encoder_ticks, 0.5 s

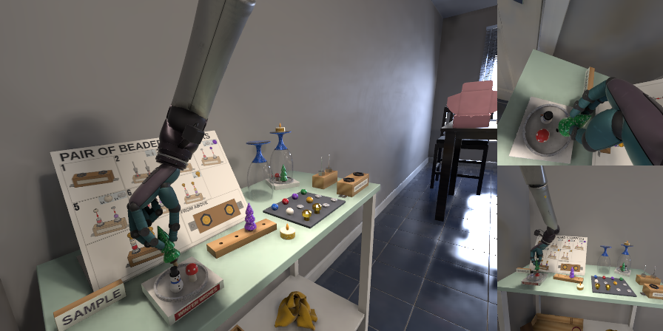R joints 3 69 -3 67 44 53 -101, 611 51 100, -20 -7 -98, 33 93 -13, 11, tips 14 34 124, 24 58 125, 6 61 125, -10 43 56, -22 42 51. Torso joints 889. Camera 230 244 321, 63 -74 -23, -77 -63 -7
2081,2833,2012,2816,2551,2646,897,11,14,34,124,24,58,125,6,61,125,-10,43,56,-22,42,51,889

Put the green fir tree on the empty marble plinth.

2097,2876,2024,2778,2553,2661,890,0,15,45,120,23,53,124,6,55,123,-10,43,56,-21,42,50,889
